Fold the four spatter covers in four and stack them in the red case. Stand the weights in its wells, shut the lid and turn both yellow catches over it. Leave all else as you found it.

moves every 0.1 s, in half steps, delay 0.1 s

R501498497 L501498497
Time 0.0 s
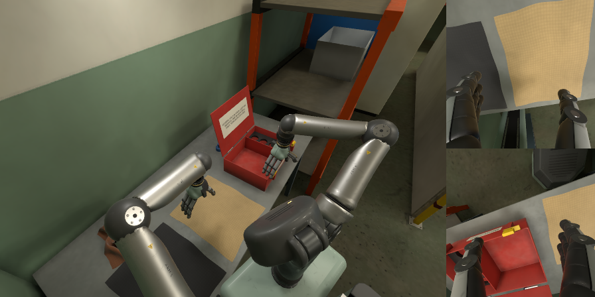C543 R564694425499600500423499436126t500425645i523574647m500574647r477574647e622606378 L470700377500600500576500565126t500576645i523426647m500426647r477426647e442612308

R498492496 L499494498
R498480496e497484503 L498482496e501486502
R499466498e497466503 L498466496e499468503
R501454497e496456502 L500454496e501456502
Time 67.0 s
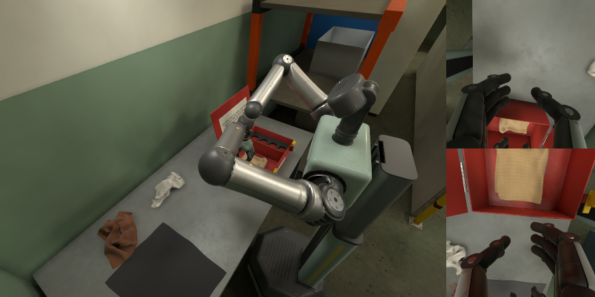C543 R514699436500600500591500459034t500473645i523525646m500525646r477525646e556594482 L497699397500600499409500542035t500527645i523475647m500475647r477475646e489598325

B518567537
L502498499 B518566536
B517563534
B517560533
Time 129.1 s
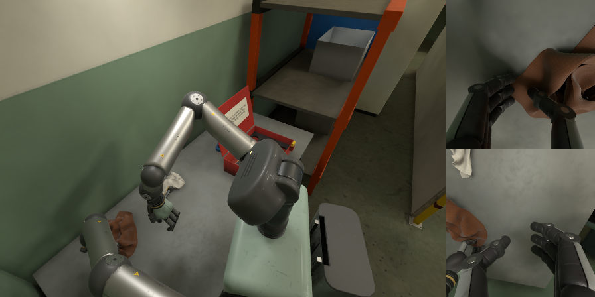C543 R436699353501600500597499475035t500473645i523525646m500525647r477525646e473597410 L374748332499600498506502600019t500519645i523485647m500483646r477485647e428645288

Lt500495500i500506499m500504500r500506499
Lt500495500i500506500m500504500r500506500
L503504492t500495500m500504500
Lt500495500i500504500m500504500r500504500
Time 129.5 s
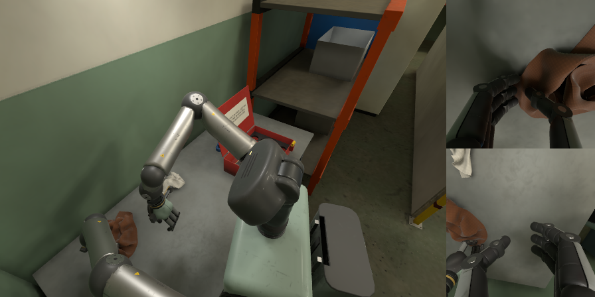C543 R436699353501600500597499475035t500473645i523525646m500525647r477525646e474597410 L374748332499600499506501600009t500515645i523491647m500488646r477491647e428645288

L503506492t500495500i500505500m500504501r500505500
Lt500495500i500505500m500504501r500505500
Li500505500m500504500r500505500
Lt500495500i500504500m500504500r500504500
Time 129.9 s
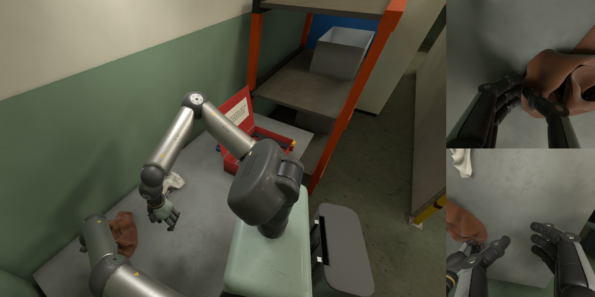C543 R436699353501600500597499475035t500473645i523525646m500525647r477525646e473597410 L373748331499600498506502600001t500511645i523496647m500493646r477496647e428645288

L504506494m500505500
Lt500499500i500501500m500501500r500501500
L504506494t500489495i500506497m500506497r500506497
Lt500479488i500511494m500512494r500511494
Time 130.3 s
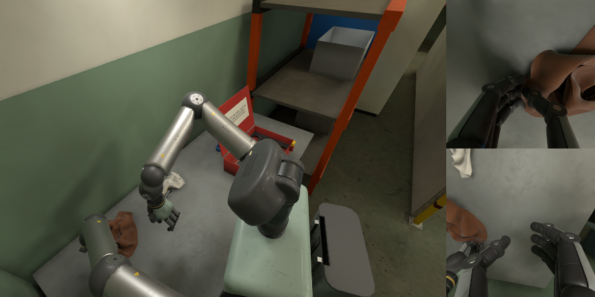C543 R436699353501600500597499475035t500473645i523525646m500525647r477525646e473597410 L373748331499600498506502600000t500511646i523499647m500493647r477499647e428645288

Lt500472483i500515492m500516492r500515492
L504504494
Lm500517493r500507496
Li500502499r500502499
